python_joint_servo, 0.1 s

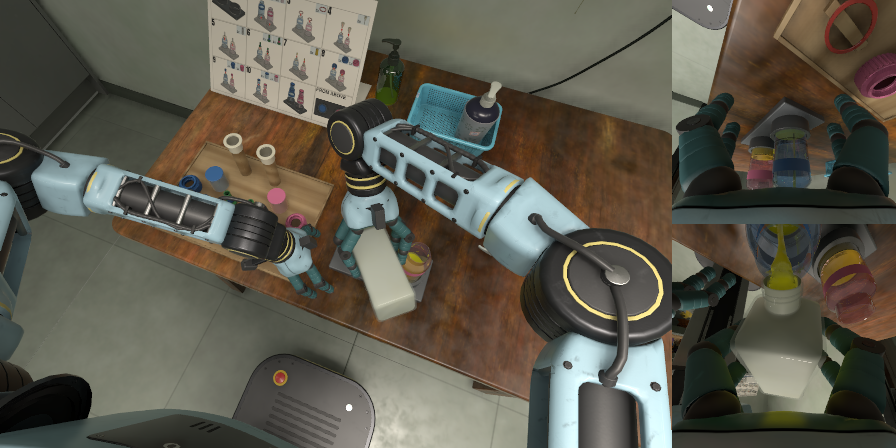R joints 94 3 -106 70 114 -107 118, 404 -41 178, -44 -33 -84, 60 -80 0, 62, tips 19 -37 131, 19 41 131, -19 38 131, -19 -40 131. L joints 77 48 -106 124 56 -55 -60, 389 71 66, 21 -31 -93, 82 57 0, 104, tips 18 60 131, 19 -60 131, -19 -61 131, -19 60 131. Torso joints 679. Base. Camera 211 -41 711, 39 14 -91, 36 -93 1
right.servo_j([1.637, 0.057, -1.843, 1.214, 1.992, -1.860, 2.064])
right.gripper.move(0.062)
right.move_thumb(0.019, -0.037, 0.131)
right.move_index(0.019, 0.041, 0.131)
right.move_middle(-0.019, 0.038, 0.131)
right.move_ring(-0.019, -0.040, 0.131)
left.servo_j([1.343, 0.833, -1.848, 2.167, 0.983, -0.961, -1.044])
left.gripper.move(0.104)
left.move_thumb(0.018, 0.060, 0.131)
left.move_index(0.019, -0.060, 0.131)
left.move_middle(-0.019, -0.061, 0.131)
left.move_ring(-0.019, 0.060, 0.131)
torso.move(0.679)
base.move(0.000, 0.000, 0.000)

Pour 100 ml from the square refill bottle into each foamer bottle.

right.servo_j([1.653, 0.027, -1.873, 1.170, 2.032, -1.876, 2.040])
right.gripper.move(0.047)
right.move_thumb(0.019, -0.015, 0.128)
right.move_index(0.019, 0.001, 0.120)
right.move_middle(-0.019, 0.001, 0.120)
right.move_ring(-0.019, -0.001, 0.120)
left.servo_j([1.346, 0.835, -1.846, 2.171, 0.988, -0.963, -1.045])
left.gripper.move(0.105)
left.move_thumb(0.018, 0.061, 0.131)
left.move_ring(-0.019, 0.061, 0.131)
torso.move(0.677)
